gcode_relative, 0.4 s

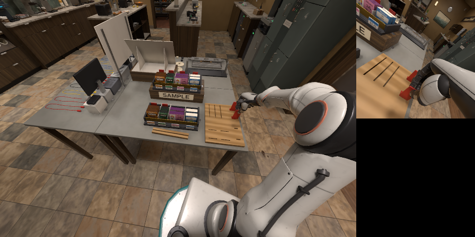R 708 33 103, 6 3 -100, 96 28 6, 0, tips 21 56 176, 33 78 178, 9 78 178, -14 57 87, -30 57 78. Base. Camera 12 188 712, 58 26 -77, 41 -91 0

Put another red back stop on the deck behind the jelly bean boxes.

G91 G1 X-8.7 Y32.7 Z48.6
M100 (middle) 0.1 -1.0 -0.2
M100 (ring) -0.3 1.3 -4.2
M100 (little) -0.8 1.6 -4.3
